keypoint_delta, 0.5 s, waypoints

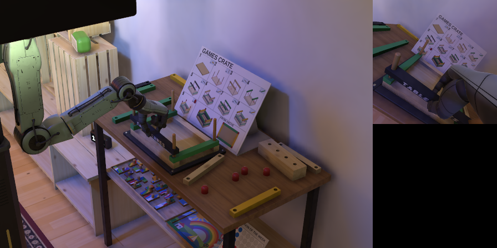R -121 1196 1911, 1 100 2, 82 -2 57, 9, tips 20 36 148, 21 75 150, 8 54 76, -13 51 67. Base. Camera 1289, 0 52 85, 100 0 0

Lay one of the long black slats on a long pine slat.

R500513500508499505493500495t503522493i504478492m500499501r500499501 B500500500
